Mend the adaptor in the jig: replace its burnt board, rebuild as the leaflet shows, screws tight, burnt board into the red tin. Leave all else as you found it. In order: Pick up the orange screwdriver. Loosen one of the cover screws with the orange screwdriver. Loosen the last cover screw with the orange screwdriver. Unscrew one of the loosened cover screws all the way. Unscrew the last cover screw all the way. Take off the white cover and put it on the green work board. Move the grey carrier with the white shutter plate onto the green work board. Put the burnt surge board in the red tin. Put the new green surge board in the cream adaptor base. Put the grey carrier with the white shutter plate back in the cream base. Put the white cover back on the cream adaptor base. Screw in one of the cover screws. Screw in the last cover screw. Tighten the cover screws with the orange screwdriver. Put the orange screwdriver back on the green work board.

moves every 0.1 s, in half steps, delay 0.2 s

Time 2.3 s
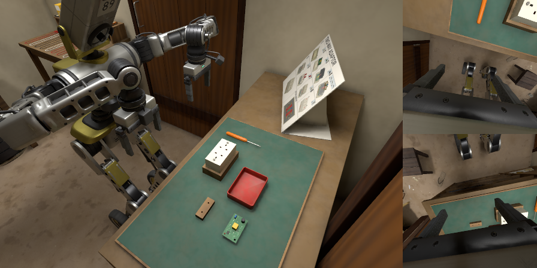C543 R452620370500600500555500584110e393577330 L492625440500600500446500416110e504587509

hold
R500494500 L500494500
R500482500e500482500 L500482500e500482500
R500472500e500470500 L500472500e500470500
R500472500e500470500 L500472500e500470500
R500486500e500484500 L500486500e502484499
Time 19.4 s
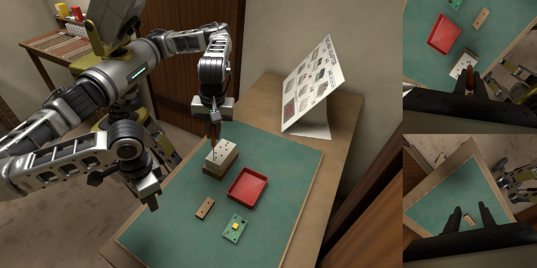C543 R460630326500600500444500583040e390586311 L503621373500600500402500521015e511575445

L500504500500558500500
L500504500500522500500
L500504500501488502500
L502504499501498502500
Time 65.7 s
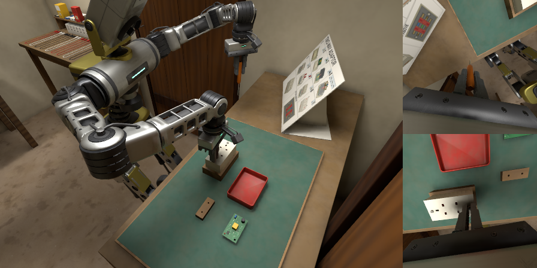C543 R503646373500600500471500404006e449584325 L532613452500600500403501477015e516579519

R499500498500384500500
R499500498500382500500
R500500500500382500500
R500500500500384500500e500502500
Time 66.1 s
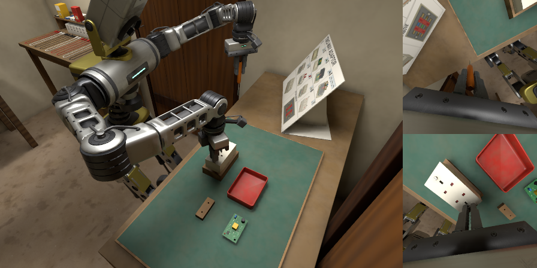C543 R503646373500600500557500418006e449585325 L532613452500600500403500477015e516579519

R499500498500384500500
R499500498500382500500
R499500498500382500500
R499500498500384500500
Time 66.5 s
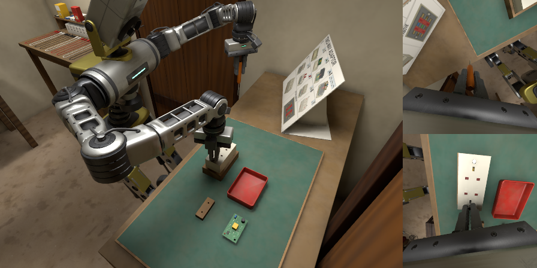C543 R503646373500600501600500494006e449586325 L532613452500600500403501477015e516579519

R500500500499384498500e500500500
R500500500497382499500
R499500498498382501500
R499500498500384500500
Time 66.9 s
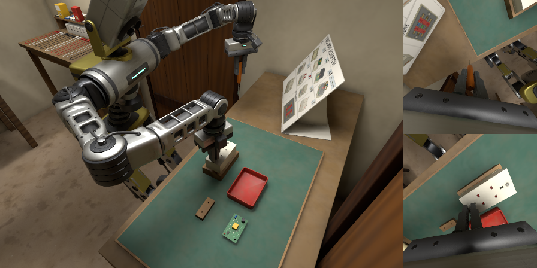C543 R503646373500600501567499574006e449587325 L532613452500600500403501477015e516579519

R499500498500384500500
R500500500500382500500e500498500
R500500500498390501500
R500500500498432501500
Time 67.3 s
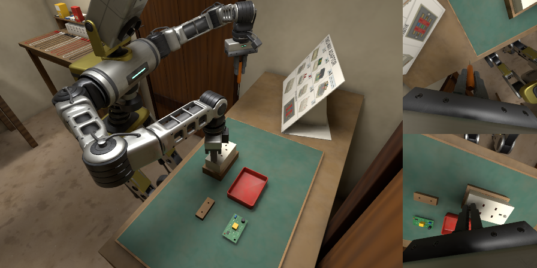C543 R503646373500600500484500599006e449588325 L532613452500600500403501477015e516579519

hold
hold
R500500500500500500500
hold
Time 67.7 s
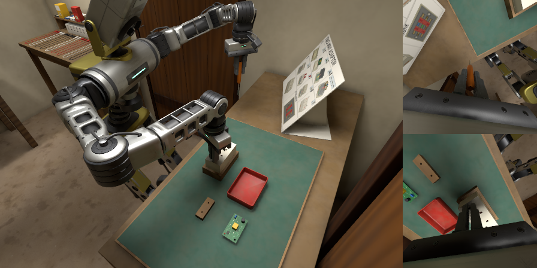C543 R503646373500600500445500584006e449588325 L532613452500600500403501477015e516579519

R500500500500500500524
hold
hold
hold
R500498500
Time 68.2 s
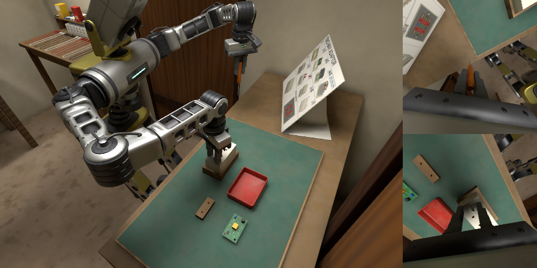C543 R503646373500600500445500584030e449588325 L532613452500600500403501477015e516579519

R500490500
R500484500500506500500
R503484503500536500500
R507490508502572499500
R509494512500596500500
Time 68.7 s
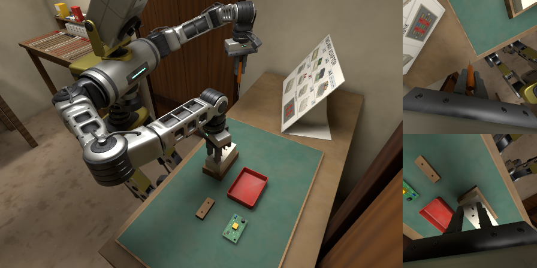C543 R503643373499600500450500587030e449587325 L532613452500600500403501477015e516579519

R509498514500610500500
R509500514500614500500e510488509
R509500512500616500500
R509500512500616500500
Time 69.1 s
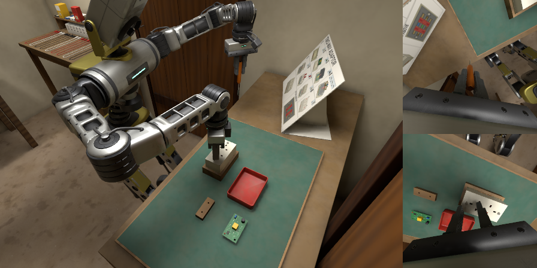C543 R505642376500600500523500597030e452585327 L532613452500600500403501477015e516579519

R509500514500616500500
R509500514500616500500
R507500514500614500500
R509500514500614500500e508488510
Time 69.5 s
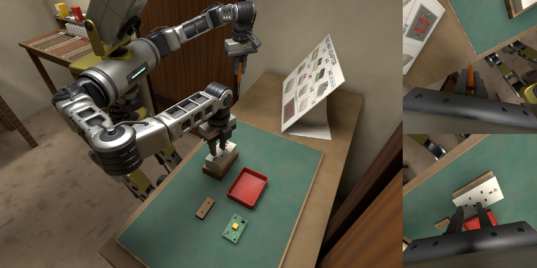C543 R507642378500600500590500543030e454584330 L532613452500600500403501477015e516579519

R509500512499616498500e509484512
R509498512500616500500e509486512
R509498514500616500500
R509500514500616500500
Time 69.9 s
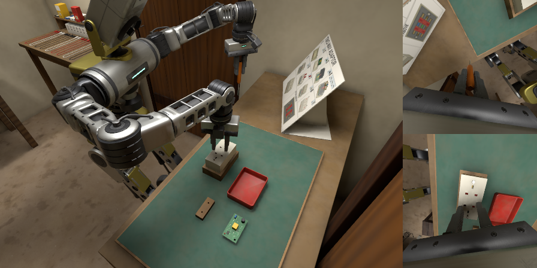C543 R509642381500600500591500458030e456581332 L532613452500600500403501477015e516579519

R509500512500614500500
R509500512500614500500
R509500514500616500500
R509500514499616498500
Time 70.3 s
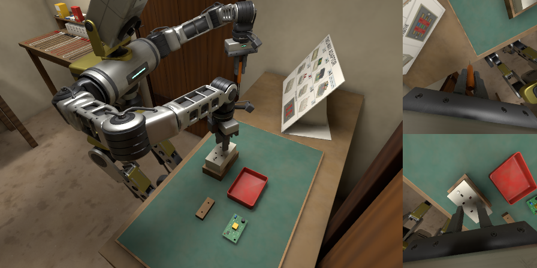C543 R511642384500600500525500403030e459580335 L532613452500600500403501477015e516579519

R509500514499616498500e508480516
R509500512500616500500
R509498512500616500500
R509500514500614500500
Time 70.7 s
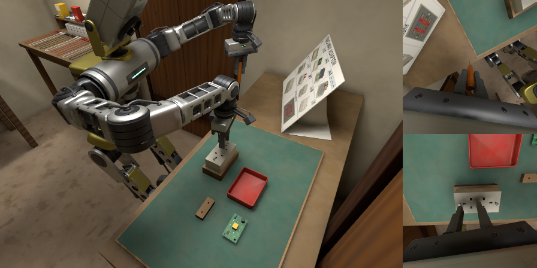C543 R513642387500600500440500420030e461576339 L532613452500600500403501477015e516579519

R509500514500614500500
R509500512500612500500
R506500511500604500500
R505500509500582500500
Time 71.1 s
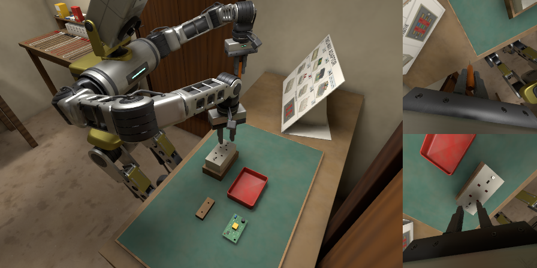C543 R515642390500600499400500495030e463574342 L532613452500600500403501477015e516579519

R505498507502556499500
R501500504502528499500
hold
R500500500
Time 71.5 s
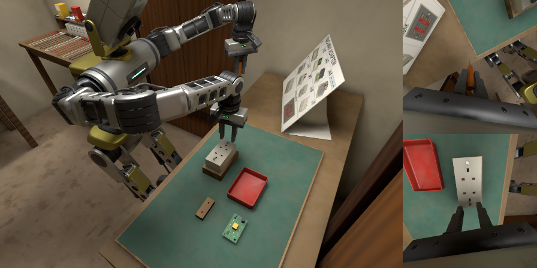C543 R516642392500600500412500548030e463572344 L532613452500600500403501477015e516579519

hold
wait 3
R500512500498504501486
R500524500498508501500
R501526502500506500500
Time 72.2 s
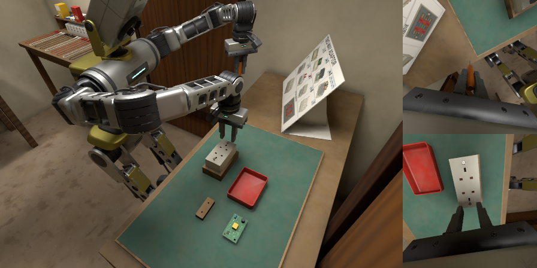C543 R516642392500600500413500549030e464573344 L532613452500600500403501477015e516579519

R501518502
R500510500
hold
hold
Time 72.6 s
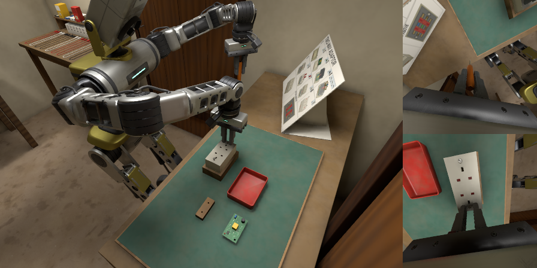C543 R516647392500600500415500552016e464575345 L532613452500600500403501477015e516579519

hold
R500498500500500500484
hold
hold
hold
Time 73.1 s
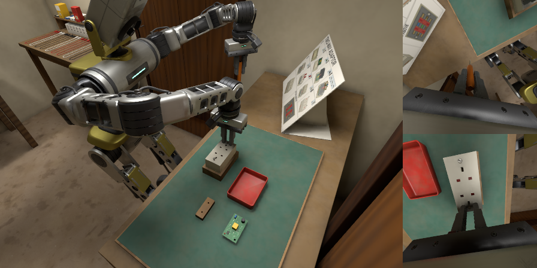C543 R516647392500600500415500552006e464575345 L532613452500600500403501477015e516579519

R500500500500474500500
R500500500500426500500
R500500500500394500500
R500500500500384500500e501508497
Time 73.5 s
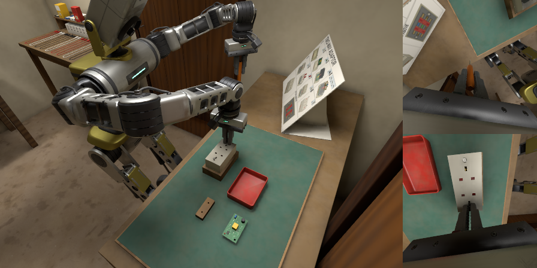C543 R516647392500600500404500528006e465576344 L532613452500600500403501477015e516579519

R500500500500382500500
R500500500500384500500
R500500500500384500500
R500500500500382500500
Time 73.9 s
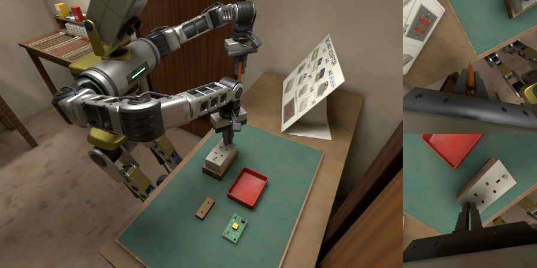C543 R516647392500600500418500443006e465578343 L532613452500600500403501477015e516579519

R500500500500382500500
R500500500500384500500
R500500500500384500500
R500500500500382500500
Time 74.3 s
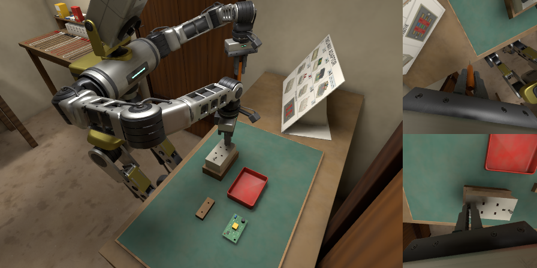C543 R516647392500600500494500400006e465581342 L532613452500600500403501477015e516579519

R500500500500382500500
R500500500500384500500e499504498
R500500500500384500500
R500500500500382500500
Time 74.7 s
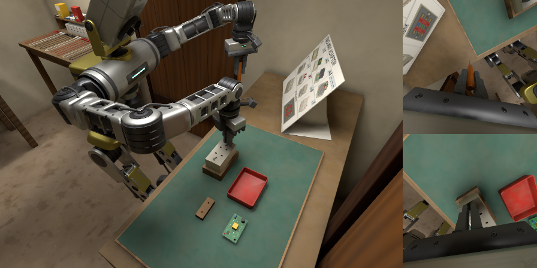C543 R516647392500600500574500433006e465584342 L532613452500600500403501477015e516579519

R500500500500382500500
R500500500500382500500
R500500500500384500500
R500500500500384500500
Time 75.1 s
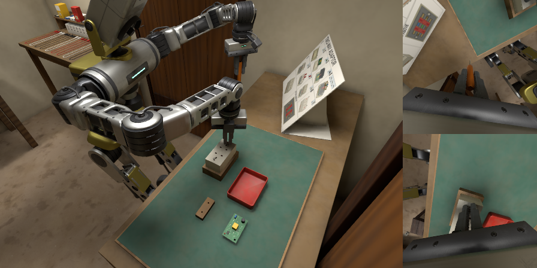C543 R516647392500600500599500517006e465586341 L532613452500600500403501477015e516579519

R500500500500382500500
R500500500500382500500
R500500500500384500500e500502500
R500500500500384500500
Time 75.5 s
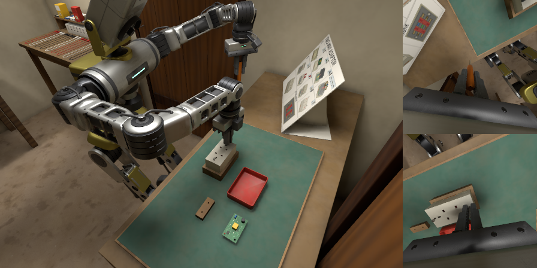C543 R516647392500600500548500588006e465588341 L532613452500600500403501477015e516579519

R500500500500382500500
R500500500500382500500
R500500500500410500500
R500500500500458500500
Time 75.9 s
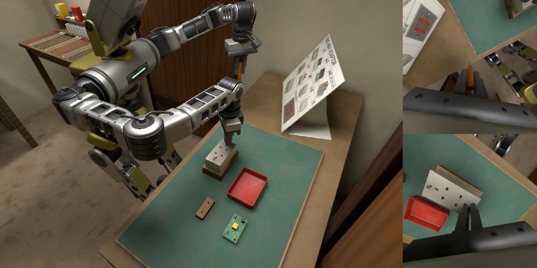C543 R516647392500600500461500592006e465589341 L532613452500600500403501477015e516579519

hold
hold
R500500500500500500510
hold
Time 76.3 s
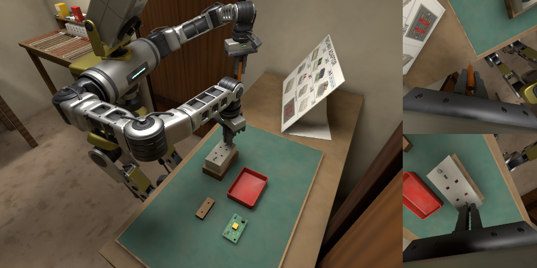C543 R516647392499600500445500584006e465589341 L532613452500600500403501477015e516579519

hold
hold
R500500500500508500500
R500500500500550500500
R500500500500594500500e501490502
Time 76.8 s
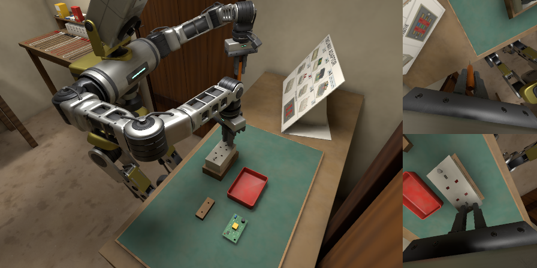C543 R516647392499600500446500584016e465589341 L532613452500600500403501477015e516579519

R500500500500612500500
R500500500500614500500
R500500500500616500500
R500500500500616500500
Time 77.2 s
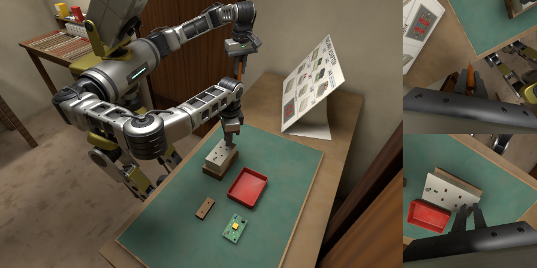C543 R516647392500600500512500599016e465587341 L532613452500600500403501477015e516579519

R500500500500616500500
R500500500500616500500
R500500500500616500500e497490499
R500500500500616500500
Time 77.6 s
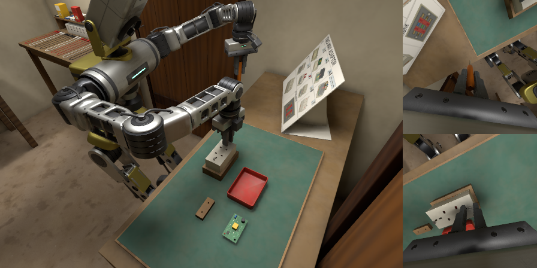C543 R516647392500600500585500553016e465586341 L532613452500600500403501477015e516579519

R500500500500616500500
R500500500500616500500
R500500500500616500500e498488501
R500500500500616500500
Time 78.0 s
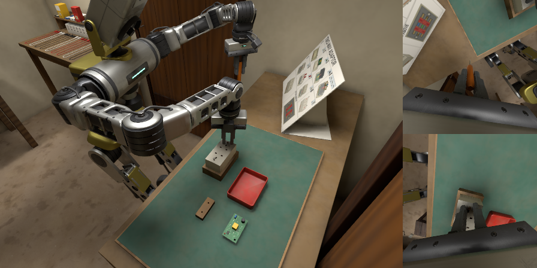C543 R516647392500600500595500467016e465585341 L532613452500600500403501477015e516579519

R500498500500616500500
R500500500500616500500
R500500500500616500500
R500500500500616500500e499484504
